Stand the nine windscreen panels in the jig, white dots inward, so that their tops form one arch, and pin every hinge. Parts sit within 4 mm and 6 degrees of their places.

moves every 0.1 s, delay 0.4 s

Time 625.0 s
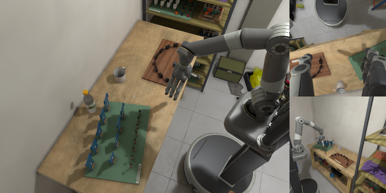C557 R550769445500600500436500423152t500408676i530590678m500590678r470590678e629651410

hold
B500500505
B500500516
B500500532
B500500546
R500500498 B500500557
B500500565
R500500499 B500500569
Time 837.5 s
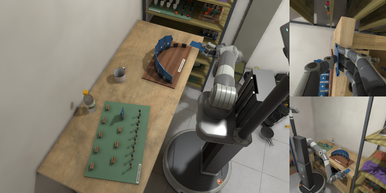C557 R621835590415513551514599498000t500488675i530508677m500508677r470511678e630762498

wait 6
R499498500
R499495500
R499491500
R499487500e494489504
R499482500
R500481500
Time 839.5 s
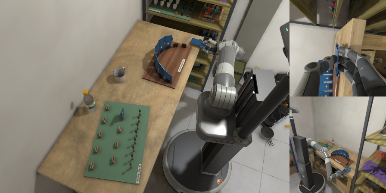C557 R620826590416514552515599498000t500488675i530508678m500508677r470510678e627752500

R497488497491508490500
R494486498490509490500
R492486498489508490500
R490484499489508490500
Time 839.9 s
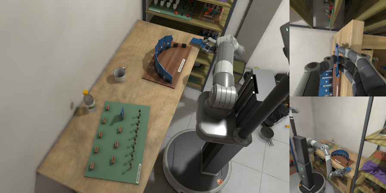C557 R620823590422526556523597488000t500488675i530508678m500508677r470510678e619739503

R487483499489508490500
R483483499488508491500e451472490
R479482500488508491500e450475487
R474481501488508491500
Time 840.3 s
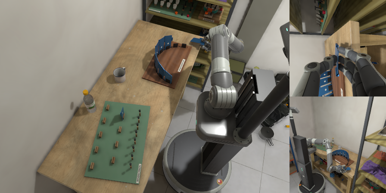C557 R617817589435546560534589469000t500488675i530508678m500508677r470510678e602721502

R469480500488508492500
R462478500488508493500
R456476501488508493500
R454476502487507493500
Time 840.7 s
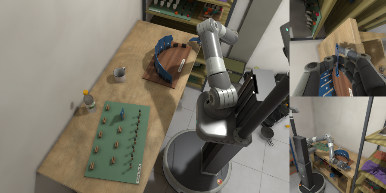C557 R608810589450565558541576450000t500488675i530508678m500508677r470510678e581709496

R456477502487507493500e459497478
R462480502487507494500e466504483
R466483502486507495500
R476487501486507496500
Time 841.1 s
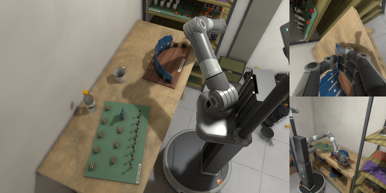C557 R590800588464579549541561432000t500488675i530508678m500508677r470510678e560701485

R485491501486507496500
R489494501486507496500
R491495502486507496500
R491496501486507497500
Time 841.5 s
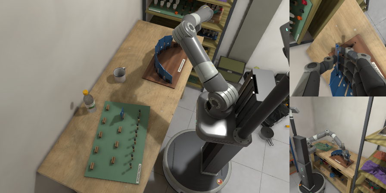C557 R576792589476591535537542417000t500488675i530508678m500508677r470510678e549704480

R491497501486507498500
R492498501486507499500
R492500501486506499500
R493501501487505499500
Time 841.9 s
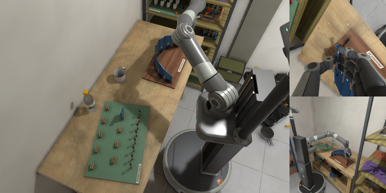C557 R572790589485597516529520406000t500488675i530508678m500508677r470510678e551710485

R494502501490504500500
R496503500493503501500
R498504499496502501500
R499505500
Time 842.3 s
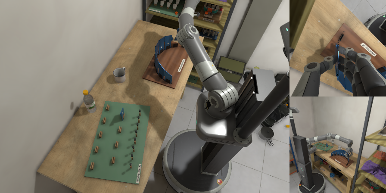C557 R569790589488599497519499402000t500488675i530508678m500508677r470510678e562719493

R499505500
R500503500
R500502500
hold
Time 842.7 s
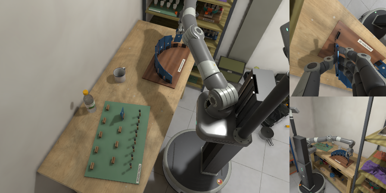C557 R567791589487599490516492402000t500488675i530508678m500508677r470510678e568724497

hold
hold
R499501500499500500500
R498503501
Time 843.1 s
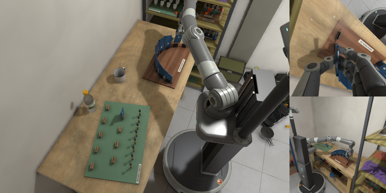C557 R567793589487599490516492402000t500488675i530508678m500508677r470510678e568724497

R499504501
R499505500499501500500
R499507499i500489495m500495499
R498510500500500500500
R496512500
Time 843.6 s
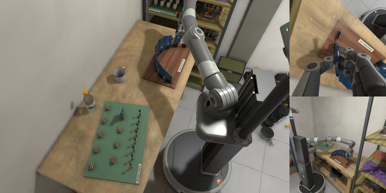C557 R567794589487599489516491402000t500488675i530508678m500508677r470510678e569726498

R497513499
R499512500
R500510500
R500505500501500498500
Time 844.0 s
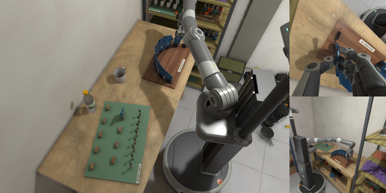C557 R566797589487599488515490402000t500488675i530508678m500508678r470510678e569728498

R498502500501500495500
R491503499501500491500
R487507498502500488500
R490505499501500491500
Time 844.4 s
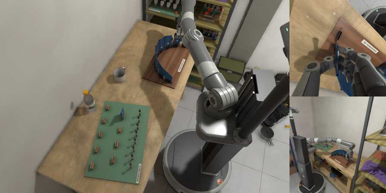C557 R566802589488599489515491402000t500488675i530508678m500508678r470510678e567730498

R496502499
hold
hold
Rt500512495i500492497m500496498r500494498
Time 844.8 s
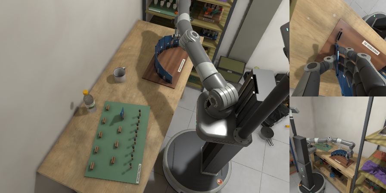C557 R562804589501600491514491401000t500488675i530508678m500508678r470510678e562732496

Rt500504498i500497499m500498499r500498499
Rt500499500i500501500m500501500r500501500
Rt500498500i500502500m500502500r500502500
Rt500497500i500503500m500504500r500503500
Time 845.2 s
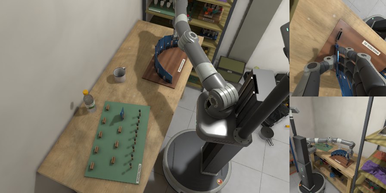C557 R562804589503600491514490401000t500488675i530508678m500508678r470510678e562733497

Rt500496500i500504500m500504500r500504500
Rt500488500i500512500m500512500r500510500
Rt500491501
hold
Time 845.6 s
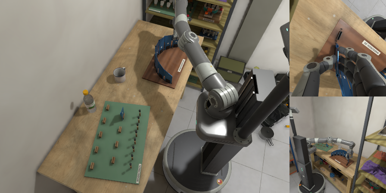C557 R562804589503600490514490401000t500486675i530510678m500510678r470512678e562733497

R500499500
hold
hold
hold
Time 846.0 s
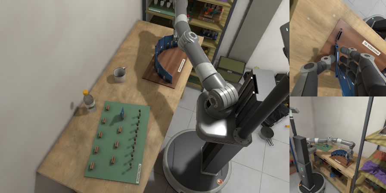C557 R562805589502600490514490401019t500477675i530520678m500520678r470520678e562733497

R500499500
hold
R500497499
R500495499
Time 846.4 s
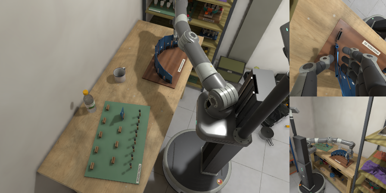C557 R562804589502600490514490401023t500476676i530522678m500522678r470522678e562733497

R500488500
R500479500
R500471500
R500469500
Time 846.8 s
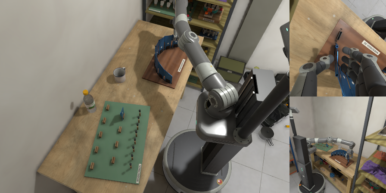C557 R562803589502600490514490401023t500476676i530522678m500522678r470522678e562732496

R501480499
R500494499
R499500500
hold
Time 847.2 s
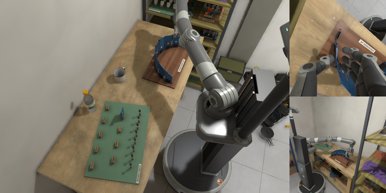C557 R562792589502600491514490401023t500476676i530522678m500522678r470522678e565727497

hold
R499492495500497500500
R497484490500494500500
R492477482500489500500
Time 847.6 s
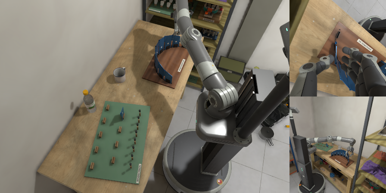C557 R562790589502600490514490401023t500476676i530522678m500522678r470522678e565727497

R490475477500484500500e468475477
R489479475500482500500
R488485475500482499500
R487489475499481499500
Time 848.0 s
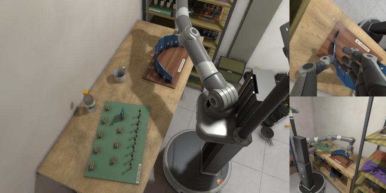C557 R560784584503600491523490403023t500476676i530522678m500522678r470522678e558720492

R486491476499481499500
R486494477499482499500
R487496476499482499500
R486497477500481500500
